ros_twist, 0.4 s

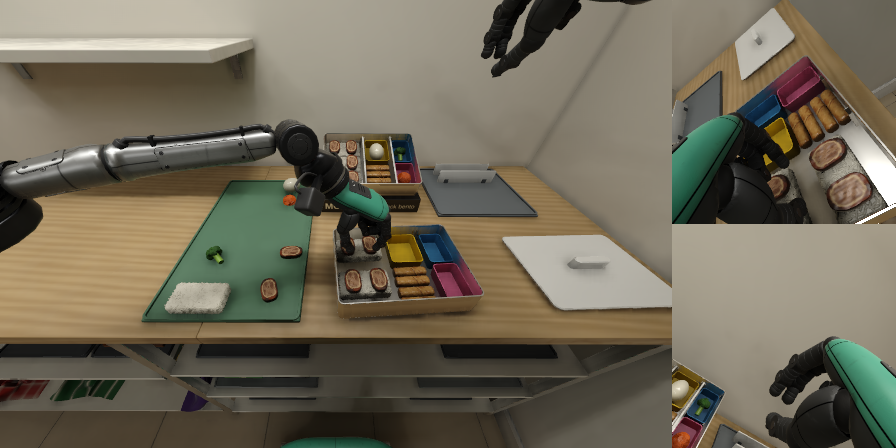R 527 -221 362, 57 0 -82, 82 0 57, 14, tips 15 32 124, 24 62 126, 7 62 125, -10 40 66, -21 40 59. L 438 -54 85, -1 0 -100, -7 100 0, 20, tips 15 -22 124, 15 -71 126, 6 -43 74, -10 -40 66, -21 -39 60. Base. Head 0 34. Camera 153 -1 400, 74 0 -67, -1 -100 0

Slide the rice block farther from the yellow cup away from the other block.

right_twist: {linear: {x: 0.000, y: 0.000, z: 0.000}, angular: {x: 0.00, y: 0.00, z: 0.00}}
right_gripper: {position: 0.015}
right_thumb: {thumb_x: 0.000, thumb_y: 0.000, thumb_z: 0.000}
right_index: {index_x: 0.000, index_y: 0.000, index_z: 0.000}
right_middle: {middle_x: 0.000, middle_y: 0.000, middle_z: 0.000}
right_ring: {ring_x: 0.000, ring_y: 0.000, ring_z: 0.000}
right_little: {little_x: 0.000, little_y: 0.000, little_z: 0.000}
left_twist: {linear: {x: -0.001, y: -0.001, z: -0.056}, angular: {x: 0.00, y: 0.00, z: -0.02}}
left_gripper: {position: 0.020}
left_thumb: {thumb_x: 0.000, thumb_y: 0.000, thumb_z: 0.000}
left_index: {index_x: 0.000, index_y: 0.000, index_z: 0.000}
left_middle: {middle_x: 0.000, middle_y: 0.000, middle_z: 0.000}
left_ring: {ring_x: 0.000, ring_y: 0.000, ring_z: 0.000}
left_little: {little_x: 0.000, little_y: 0.000, little_z: 0.000}
cmd_vel: {linear: {x: 0.000, y: 0.000}, angular: {z: 0.000}}
head: {pan: 0.00, tilt: 0.00}
